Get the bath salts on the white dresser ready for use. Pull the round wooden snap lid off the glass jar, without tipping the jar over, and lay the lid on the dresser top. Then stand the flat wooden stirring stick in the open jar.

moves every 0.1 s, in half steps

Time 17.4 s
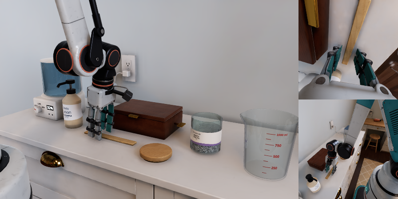C516 R460580453487597519454511412048e448426395

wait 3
R505500496
R519492489501500508500
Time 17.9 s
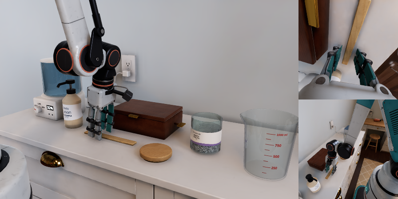C516 R461580453487597519454511412048e448426395

R535484481502500517500
R553484473503500525500
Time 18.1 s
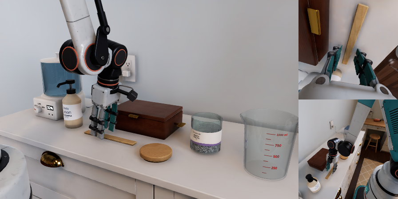C516 R464578451481596520453509412048e451426392

R563492467505500529500
R564500469505500529500
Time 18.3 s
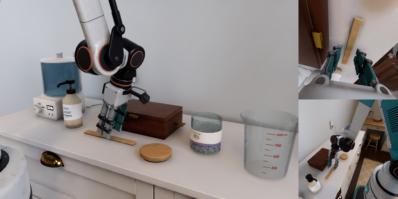C516 R471577448470593522453506412048e458427390

R559506469504500528500
R544514478503500520500
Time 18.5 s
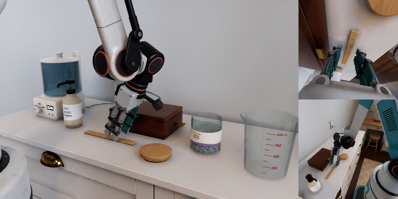C516 R478577445460589524452502412048e466431389

R525520487500500510500
R510514493499500504500
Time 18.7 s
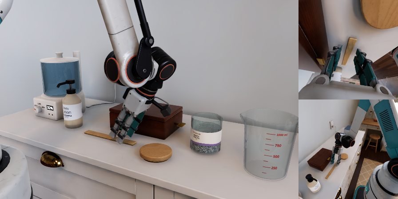C516 R481579443456587524452500412048e470434390

hold
hold
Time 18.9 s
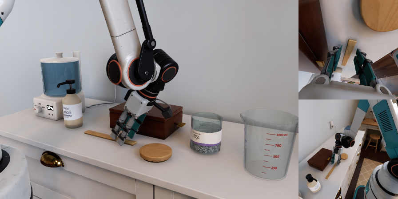C516 R481579443456586524452500412048e471435390

hold
R501502498500500500460
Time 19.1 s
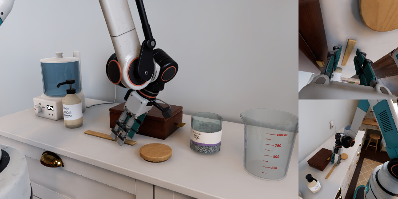C516 R481579443456587524452500412048e471435390

R501502498500500500460
R502502497500500500460
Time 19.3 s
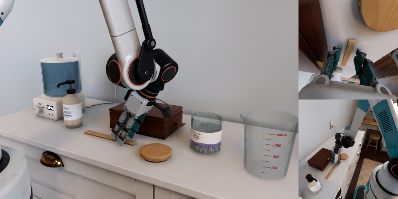C516 R481579443456587524452500412043e471435390

hold
R501502498500500500465
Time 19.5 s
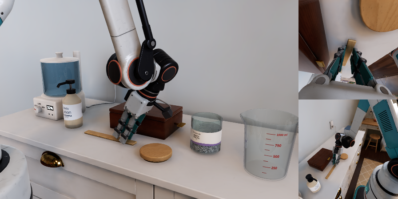C516 R481579443456587524452500412023e471435390

hold
hold
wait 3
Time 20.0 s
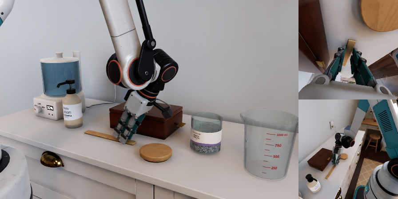C516 R481579443456587524452500412023e471435390

R502472497
R502440497
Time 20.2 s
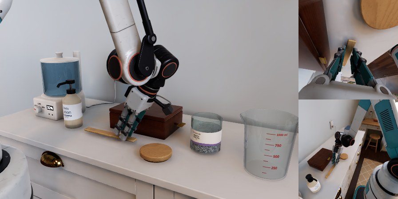C516 R481575443456587524452499412023e469433388

R506416495498500496500
R518404493496502492500
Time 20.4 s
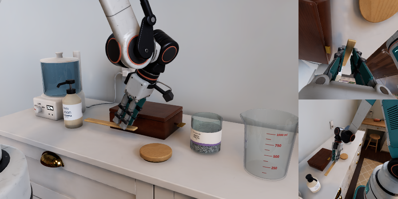C516 R482565443458588522452499412023e462427383

R537400491492502484500
R557406485488500476500
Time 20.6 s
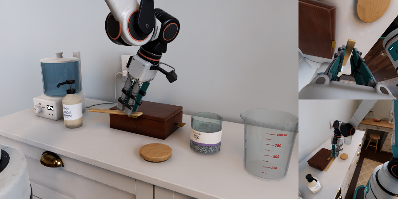C516 R487553441464592519452499413023e453420376

R576416483484500465500
R591426479480500457500
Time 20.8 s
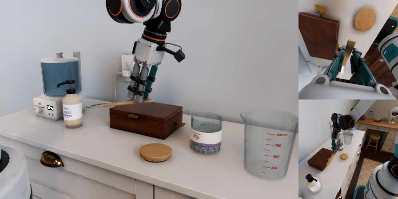C516 R496544439478597512452500413023e446416370

R601434477475500453500
R608438474473500449500
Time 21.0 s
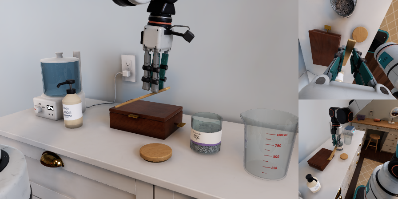C516 R507537437495600502451499413023e441415366

R609440475473500449500
R609438475473500449500
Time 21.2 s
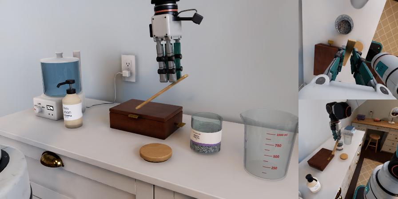C516 R519530434513599492451499413023e439414365

R609438475475498448500
R608438474473498447500
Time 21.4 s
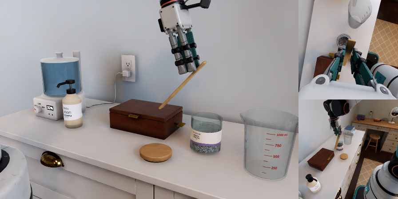C516 R531523431532593483452500412023e439414365

R605440475473500449500
R597448479475500453500
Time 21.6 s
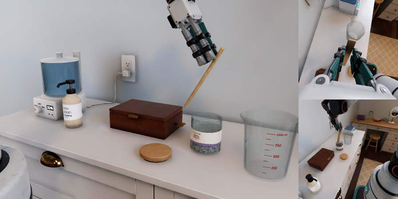C516 R542516428547584474452500413023e439414366

R569480485483500467500
R537512491490500480500
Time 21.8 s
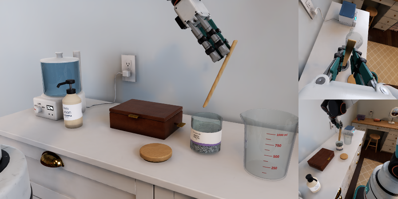C516 R548515427556577469451500413023e442415369

R515518497
hold
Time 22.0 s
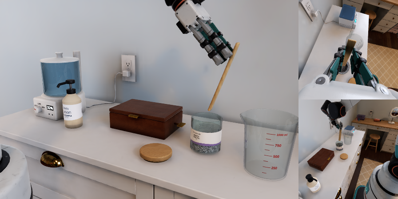C516 R549517427558575468452500413023e443416370

hold
hold
R502502497
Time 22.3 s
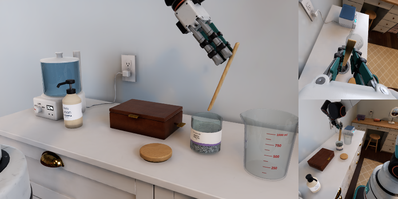C516 R549516427558575468452500413023e443416370

hold
R502506497
R501528498
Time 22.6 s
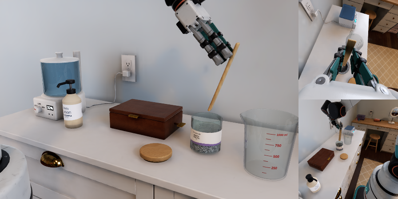C516 R549517427558575468452500413023e443416370

R501554498
R501570498
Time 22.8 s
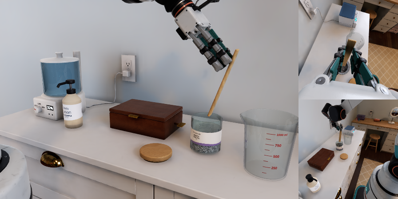C516 R549522427558575468452500412023e446417373

R501576498
R501572498
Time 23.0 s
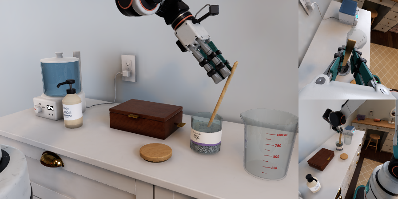C516 R549531427558575468452500412023e449419376

R501566498
R500550497
